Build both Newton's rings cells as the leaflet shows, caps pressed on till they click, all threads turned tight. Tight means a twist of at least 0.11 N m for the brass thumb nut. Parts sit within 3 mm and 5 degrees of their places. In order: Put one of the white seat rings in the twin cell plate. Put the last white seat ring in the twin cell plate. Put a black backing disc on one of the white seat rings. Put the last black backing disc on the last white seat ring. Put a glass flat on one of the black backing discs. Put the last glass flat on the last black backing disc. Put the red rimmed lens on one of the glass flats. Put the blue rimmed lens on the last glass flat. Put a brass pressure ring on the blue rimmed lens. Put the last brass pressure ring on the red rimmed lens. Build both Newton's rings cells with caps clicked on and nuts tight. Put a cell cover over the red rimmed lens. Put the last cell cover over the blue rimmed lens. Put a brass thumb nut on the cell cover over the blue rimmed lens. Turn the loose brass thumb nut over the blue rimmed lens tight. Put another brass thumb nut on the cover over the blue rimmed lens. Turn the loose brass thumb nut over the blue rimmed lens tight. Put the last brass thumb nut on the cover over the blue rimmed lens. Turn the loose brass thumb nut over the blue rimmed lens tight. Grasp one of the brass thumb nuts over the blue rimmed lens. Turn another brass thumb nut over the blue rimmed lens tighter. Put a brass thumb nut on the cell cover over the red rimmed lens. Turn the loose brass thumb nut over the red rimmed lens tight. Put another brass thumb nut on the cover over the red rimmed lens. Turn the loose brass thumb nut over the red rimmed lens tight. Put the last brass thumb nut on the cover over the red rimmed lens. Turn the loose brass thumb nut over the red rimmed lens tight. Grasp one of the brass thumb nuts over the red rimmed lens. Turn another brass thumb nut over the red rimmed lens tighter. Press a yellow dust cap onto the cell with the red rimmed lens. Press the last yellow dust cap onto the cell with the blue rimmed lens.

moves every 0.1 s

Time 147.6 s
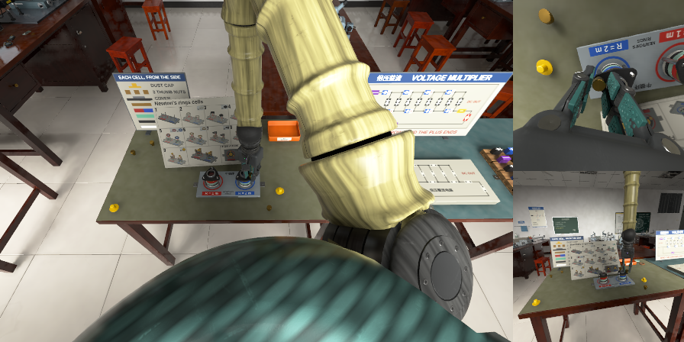C554 R496683389500600500412500547023e499506377 E462554

hold
hold
hold
hold
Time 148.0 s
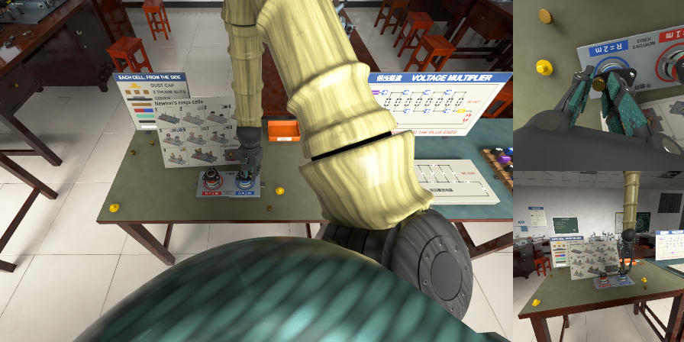C554 R496683389500600500412500547023e499506377 E462554

R500500500500500500507
hold
hold
hold
R500498500
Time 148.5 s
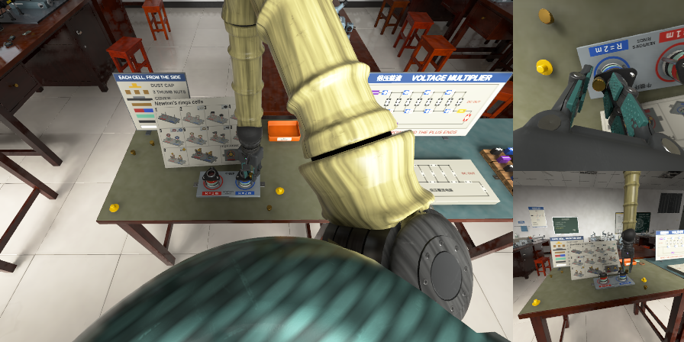C554 R496683389500600500412500547030e499506378 E462554

R500492499
R501486496501497500500
R508485485500488500500
R516487473500479500506
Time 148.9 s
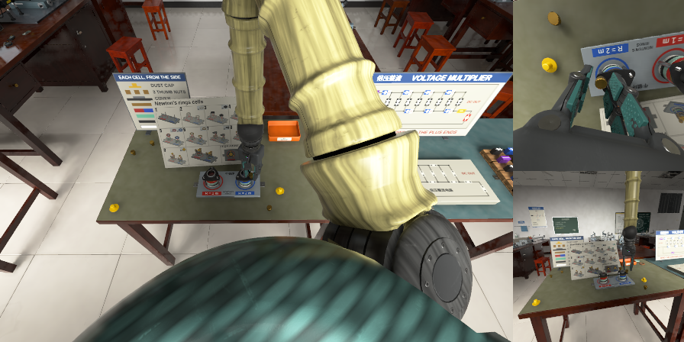C554 R498679386500600500408500539030e501501375 E462554

R522493465500473500500
R524498463500471500500
R523501462499470500500
R522506463499471500500
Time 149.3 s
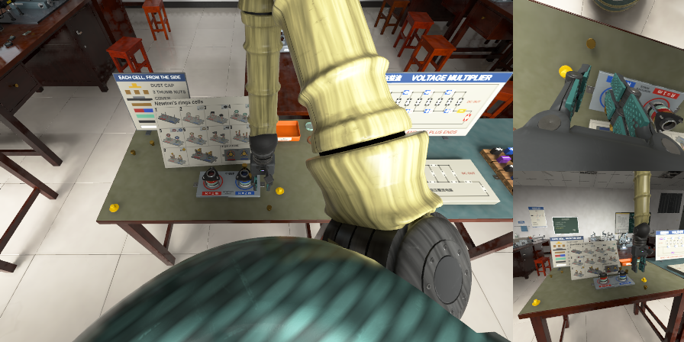C554 R508677370500600500400500497036e507499376 E462554

R519518469500476500500
R514527478500482500500
R507526489499491500500
R502518496499497500500
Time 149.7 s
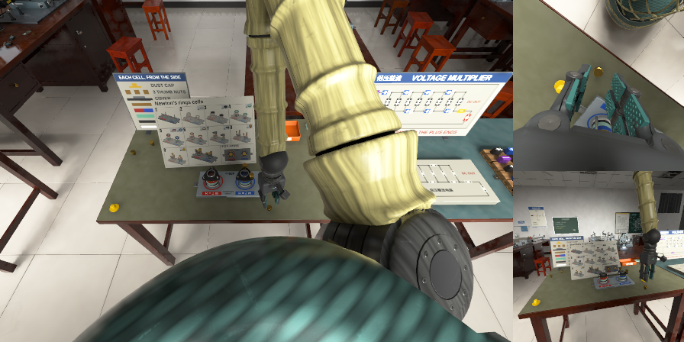C554 R514687360500600500405500470036e507511383 E462554

R501508498
R500501499
hold
hold
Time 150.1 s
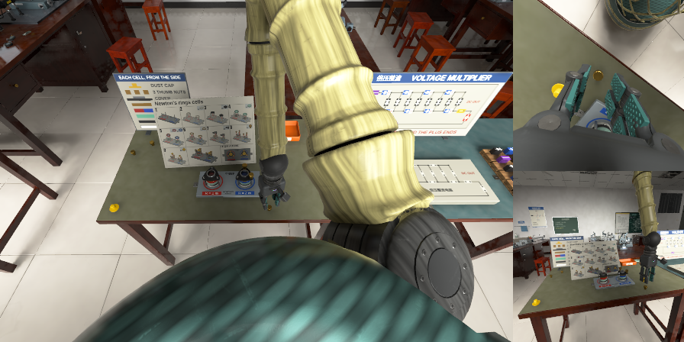C554 R514689360500600500405500469036e506514385 E462554

hold
R500501500
R500505499
R500510500
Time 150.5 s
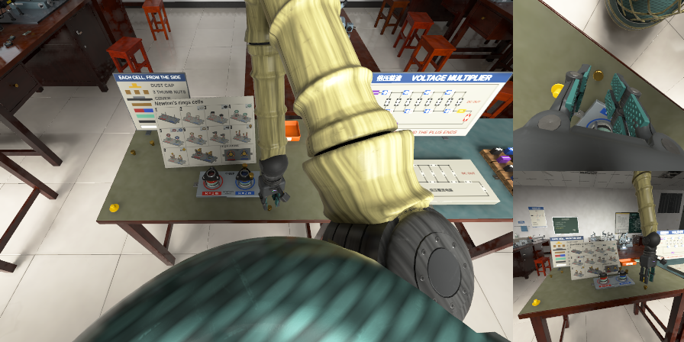C554 R514690360500600500405500469036e506515385 E462554

R500518501
R500523500
R500520500
R500513500501500500500
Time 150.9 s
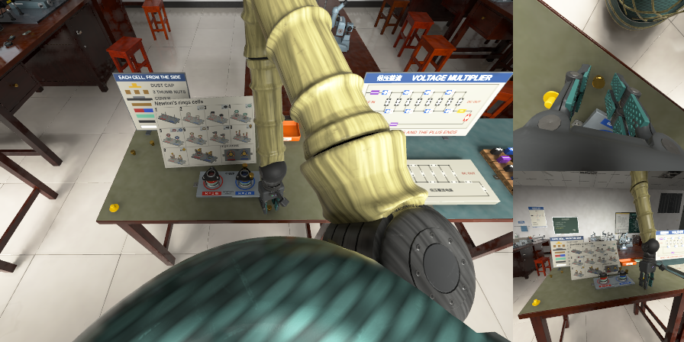C554 R514699360500600499405500469036e505524388 E462554

R500506499
R500502499
hold
R499500500500500500464
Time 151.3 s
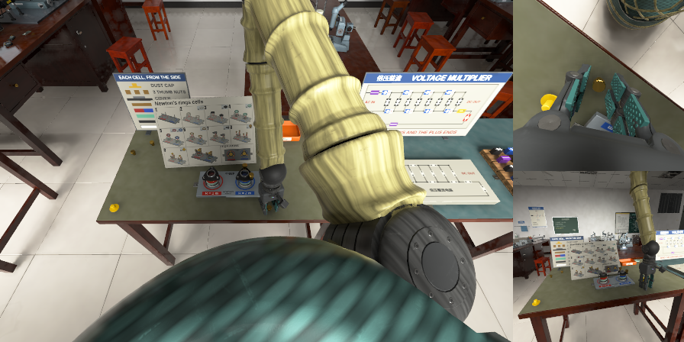C554 R514700360500600500405500469036e504526389 E462554

hold
hold
hold
hold
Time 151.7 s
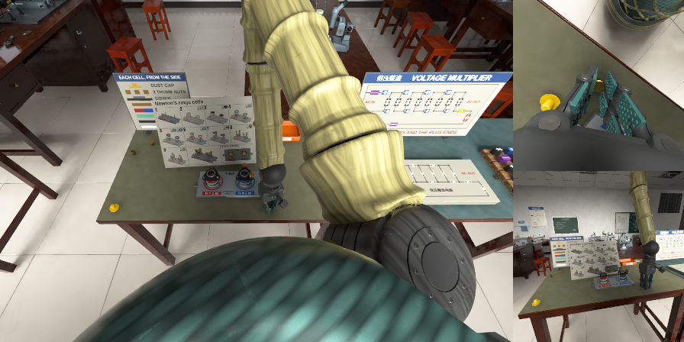C554 R514700360500600500405500469016e504526389 E462554

hold
R500492500
R498484501
R490476508500499500500
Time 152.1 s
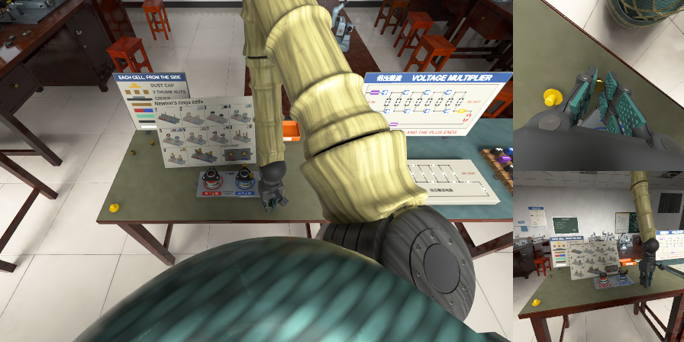C554 R513696361500600500405500469016e505523388 E462554

R481472516500497500500
R474471523500496499500
R470473526500495499500
R468474528500495500500
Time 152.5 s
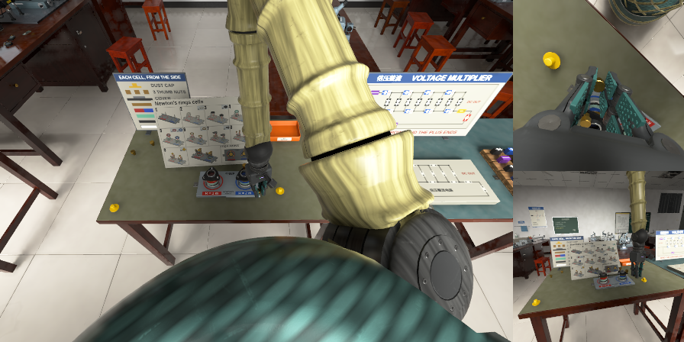C554 R502683372500600500407500463016e499507378 E462554

R468474528500495500500
R468474529500495500500
R468477528500495500500
R470492525500496500500
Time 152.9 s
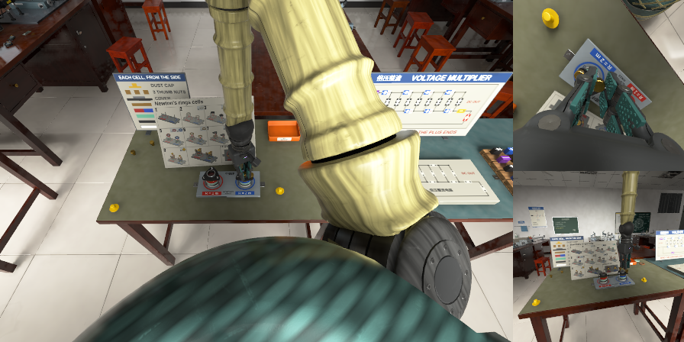C554 R487673384500600500410500456016e495497370 E462554

R475509521500496500500
R485517514
R495516505
R500509500
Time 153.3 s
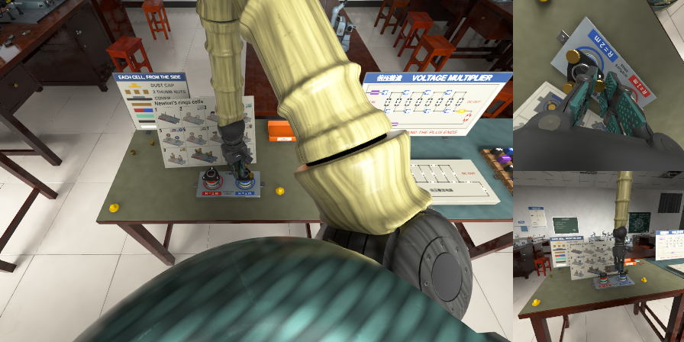C554 R482680389501600500412500453016e490503371 E462554

R500502499
hold
hold
R500504500
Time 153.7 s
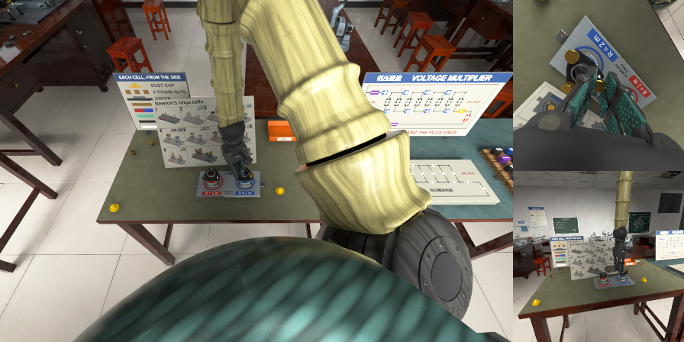C554 R482680389500600500412500453016e490503372 E462554

R500507500
R499508499
R499507499
hold
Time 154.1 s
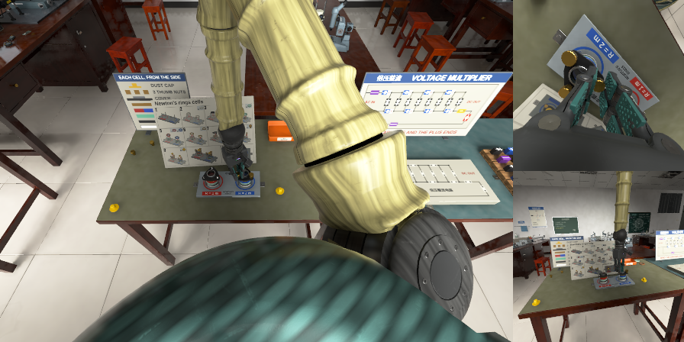C554 R482683389501600500412500453016e489506373 E462554

R500502500
hold
hold
R500502500500500500510
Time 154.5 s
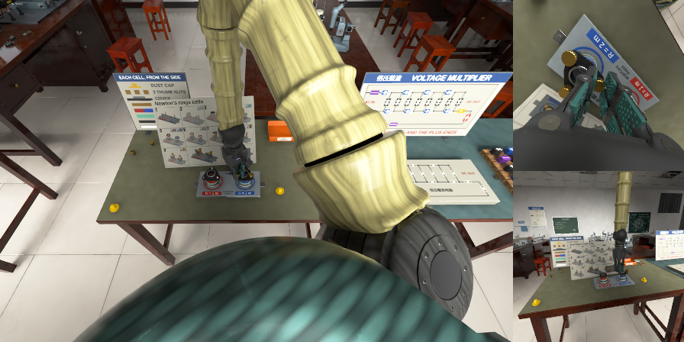C554 R482683389500600500412500453016e489506373 E462554

R500502500500500501507
hold
hold
hold
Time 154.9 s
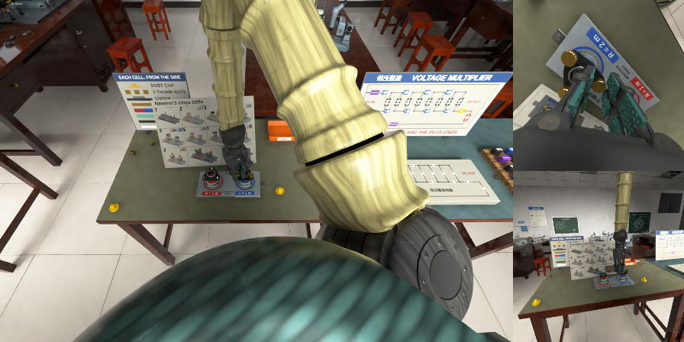C554 R482683389500600500412500453023e490507374 E462554

hold
hold
hold
R503499488
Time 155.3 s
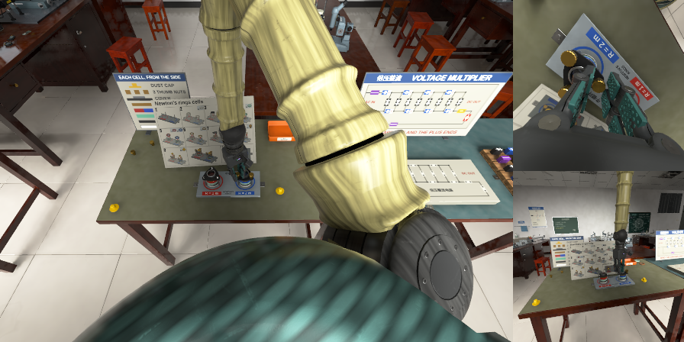C554 R482683388500600500412500453023e490507374 E462554

R507499479
R509499486
R508499499
R500500513
